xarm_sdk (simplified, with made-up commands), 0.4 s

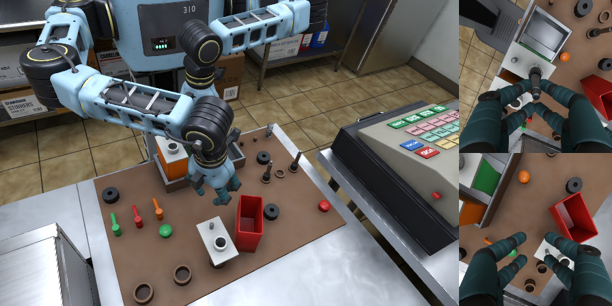R 561 -86 184, -7 13 -99, 87 49 0, 24, tips 19 -20 131, 19 20 131, -19 20 131, -19 -20 131. L 392 -48 210, -1 1 -100, 87 50 -1, 6, tips 19 11 131, 19 -12 130, -19 -6 129, -19 5 129. Base. Camera 862 -257 703, -55 36 -75, 46 88 9
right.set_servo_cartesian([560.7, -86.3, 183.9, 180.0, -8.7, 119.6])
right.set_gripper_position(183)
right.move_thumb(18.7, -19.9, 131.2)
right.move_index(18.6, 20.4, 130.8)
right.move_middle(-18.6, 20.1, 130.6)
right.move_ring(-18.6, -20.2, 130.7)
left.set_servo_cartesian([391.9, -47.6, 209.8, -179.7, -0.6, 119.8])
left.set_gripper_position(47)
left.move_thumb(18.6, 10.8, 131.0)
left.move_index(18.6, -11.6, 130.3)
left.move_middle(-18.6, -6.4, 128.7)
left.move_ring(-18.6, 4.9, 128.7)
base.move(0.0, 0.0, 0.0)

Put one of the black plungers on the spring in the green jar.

right.set_servo_cartesian([560.8, -86.4, 184.1, 180.0, -8.7, 119.6])
right.move_thumb(18.7, -20.1, 131.3)
right.move_index(18.6, 20.7, 130.9)
right.move_middle(-18.6, 21.1, 130.7)
right.move_ring(-18.6, -20.3, 130.6)
left.set_servo_cartesian([391.7, -47.6, 208.0, -179.7, -0.6, 119.8])
left.set_gripper_position(0)
left.move_thumb(18.6, 2.5, 128.2)
left.move_index(18.6, 2.4, 123.8)
left.move_middle(-18.6, 1.1, 125.2)
left.move_ring(-18.6, -2.5, 125.3)
base.move(0.0, -0.1, 0.0)
